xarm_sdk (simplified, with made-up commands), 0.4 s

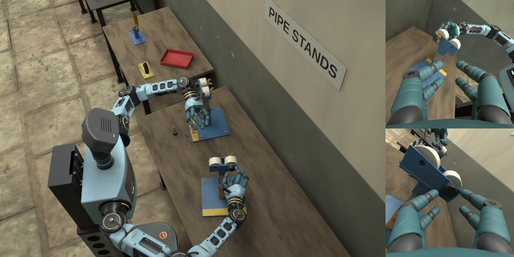R 550 -15 1046, 19 97 -12, 72 -5 69, 39, tips 18 -28 131, 19 27 131, -19 27 131, -19 -27 131. L 445 234 1100, 17 -92 -35, -81 -33 48, 22, tips 19 19 131, 19 -19 131, -19 -19 131, -19 19 131. Base. Camera 375 -831 2375, 2 64 -77, 99 -13 -8
right.set_servo_cartesian([550.4, -15.3, 1046.3, 100.2, -45.4, 161.7])
right.set_gripper_position(296)
right.move_thumb(18.4, -27.8, 131.2)
right.move_index(18.6, 27.4, 131.5)
right.move_middle(-18.6, 27.1, 131.1)
right.move_ring(-18.6, -27.3, 131.1)
left.set_servo_cartesian([445.3, 234.2, 1099.9, 126.2, -53.3, -20.0])
left.set_gripper_position(169)
left.move_thumb(18.9, 19.2, 130.6)
left.move_index(18.6, -19.2, 131.0)
left.move_middle(-18.6, -19.3, 130.8)
left.move_ring(-18.6, 19.2, 130.9)
base.move(0.0, 0.0, 0.0)

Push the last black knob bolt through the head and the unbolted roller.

right.set_servo_cartesian([550.7, -20.3, 1045.8, 100.3, -45.4, 161.6])
right.set_gripper_position(294)
right.move_thumb(18.4, -28.0, 131.1)
right.move_index(18.6, 27.9, 131.4)
right.move_middle(-18.6, 26.8, 131.2)
right.move_ring(-18.6, -27.2, 131.2)
left.set_servo_cartesian([369.0, 313.7, 1071.1, 146.3, -43.3, -23.6])
left.move_index(18.6, -19.3, 130.9)
left.move_middle(-18.6, -19.4, 130.7)
left.move_ring(-18.6, 19.2, 130.8)
base.move(0.0, -0.1, 0.0)
